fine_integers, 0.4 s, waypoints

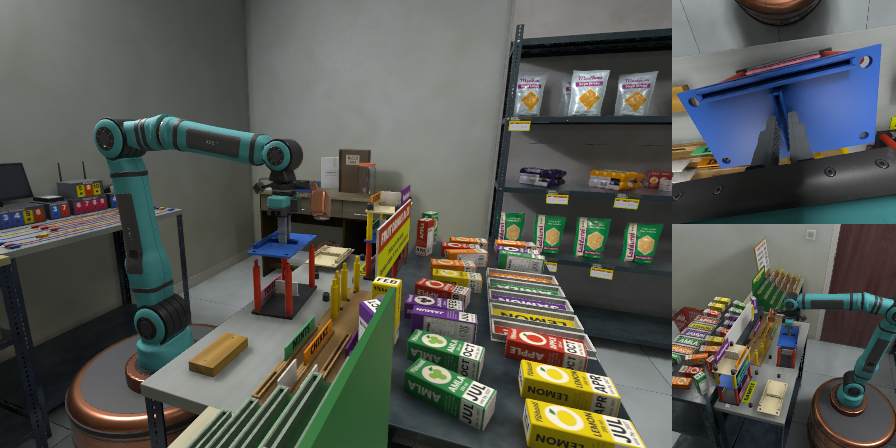R 438 270 183, 0 -1 -100, -64 77 -1, 12. Base. Camera 1304 -169 458, -79 56 -24, 57 82 1
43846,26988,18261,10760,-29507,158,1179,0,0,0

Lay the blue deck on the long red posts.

43549,27509,17640,10739,-29508,78,4,3,-4,0
